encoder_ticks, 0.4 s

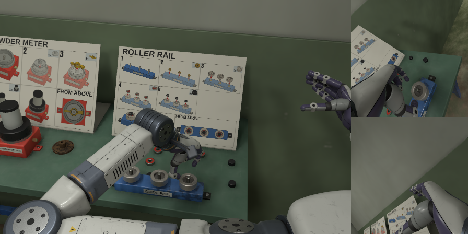R joints 31 19 -22 138 15 -54 99, 498 -33 1180, 38 92 4, 87 -38 31, 96, tips 15 -12 123, 21 106 124, 4 106 125, -13 107 122, -28 104 102. L joints 62 81 -53 125 94 -63 -3, 443 275 963, 1 0 -100, -70 71 0, 33, tips 15 -14 116, 15 -80 117, 6 -45 64, -10 -43 56, -22 -42 51. Torso joints 624. Base. Camera -279 346 1640, 82 -4 -57, -4 -100 2
2405,2263,1797,3623,2224,1439,3175,96,15,-12,123,21,106,124,4,106,125,-13,107,122,-28,104,102,2749,2973,1447,3472,3112,1334,2009,33,15,-14,116,15,-80,117,6,-45,64,-10,-43,56,-22,-42,51,624,0,0,2048

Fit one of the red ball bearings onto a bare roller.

2406,2263,1798,3623,2225,1438,3175,96,15,-12,123,21,106,124,4,106,125,-13,107,122,-28,104,102,2789,2888,1414,3211,3203,1276,1741,40,15,-10,116,15,-84,117,6,-43,73,-10,-39,64,-22,-40,58,623,0,0,2048
